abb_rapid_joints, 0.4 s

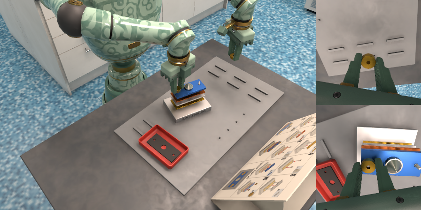R joints 105 11 -109 79 129 -89 84, 505 -27 1014, 0 1 -100, -13 99 1, 24. L joints 112 39 -112 93 130 -93 156, 512 221 1050, 1 1 -100, -98 20 0, 23. Torso joints 370. Base. Camera 1038 -434 1668, -57 35 -74, 54 84 -2
T_ROB_R: MoveAbsJ [104.6,10.6,-108.7,79.2,129.0,-89.1,84.1], vmax, fine, tool0;
T_ROB_R: g_MoveTo 23.9;
T_ROB_L: MoveAbsJ [111.9,39.0,-112.3,92.7,129.8,-93.3,156.2], vmax, fine, tool0;
T_ROB_L: g_MoveTo 23.5;
Set_torso [370.0];
Set_base [0.0,0.0,0.0];

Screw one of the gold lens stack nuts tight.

T_ROB_R: MoveAbsJ [108.2,9.0,-114.1,79.1,131.8,-84.6,112.4], vmax, fine, tool0;
T_ROB_R: g_MoveTo 38.9;
T_ROB_L: MoveAbsJ [111.9,38.9,-112.3,92.6,129.9,-93.3,156.2], vmax, fine, tool0;
T_ROB_L: g_MoveTo 18.6;
Set_base [0.1,-0.2,0.0];
